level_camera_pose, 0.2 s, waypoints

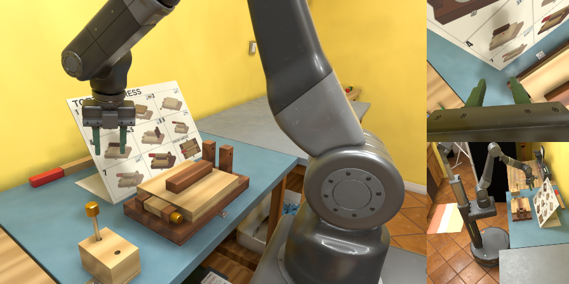R -249 266 615, -14 98 12, 93 9 36, 45. Base. Camera 429, 1 37 93, 100 -2 0
R438567404486598512593509536045 B500500500

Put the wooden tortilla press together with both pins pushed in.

R423570402493598518598504517045
